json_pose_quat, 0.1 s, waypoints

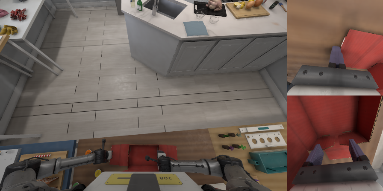R 39 -122 86, 0 0 -100, 100 -2 0, 74. L 52 283 14, -9 -5 -100, 5 -100 4, 0. Base. Head 0 69. Camera 216 0 923, 36 0 -93, 0 -100 0
{"right": {"position": [0.039, -0.122, 0.086], "rotation": [0.002, -0.715, -0.699, -0.001], "gripper": 0.074}, "left": {"position": [0.052, 0.283, 0.014], "rotation": [0.023, 0.998, 0.024, -0.044], "gripper": 0.000}, "base": [0.000, 0.000, 0.000], "head": [0.002, 1.199]}

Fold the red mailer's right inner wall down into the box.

{"right": {"position": [0.039, -0.123, 0.082], "rotation": [0.001, -0.715, -0.699, 0.000]}, "left": {"position": [0.055, 0.282, 0.015], "rotation": [0.060, 0.995, -0.015, -0.072]}, "head": [0.019, 1.189]}
